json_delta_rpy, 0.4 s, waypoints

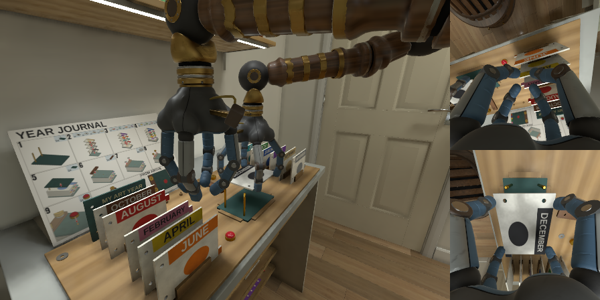R 552 -10 908, 0 0 -100, 71 -71 0, 149, tips 0 -86 179, 83 0 179, 1 83 179, -83 -1 179. L 505 252 987, 0 0 -100, -45 89 0, 34, tips 0 27 179, 27 0 179, 0 -26 179, -27 0 179. Base. Camera 249 504 1168, 59 -75 -30, -79 -61 -1

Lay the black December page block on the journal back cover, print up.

{"right": {"position": {"x": 2.6, "y": 21.1, "z": -5.0}, "rotation": {"roll": 0.2, "pitch": -0.5, "yaw": 0.5}, "grip": 0.69, "thumb": {"thumb_x": 0.0, "thumb_y": 7.0, "thumb_z": 0.6}, "index": {"index_x": -12.0, "index_y": -6.8, "index_z": 0.0}, "middle": {"middle_x": -7.7, "middle_y": -11.1, "middle_z": 0.0}, "ring": {"ring_x": 12.2, "ring_y": 7.9, "ring_z": 0.0}}, "left": {"position": {"x": -1.1, "y": 0.0, "z": 0.4}, "rotation": {"roll": 0.3, "pitch": -0.2, "yaw": 0.6}, "thumb": {"thumb_x": 0.0, "thumb_y": -0.6, "thumb_z": 0.0}, "index": {"index_x": -0.5, "index_y": -0.2, "index_z": 0.3}, "middle": {"middle_x": 0.1, "middle_y": -0.1, "middle_z": 0.0}, "ring": {"ring_x": -0.1, "ring_y": 0.1, "ring_z": 0.0}}, "base": {"forward": -0.1, "left": -0.2, "turn_left": 0.0}}
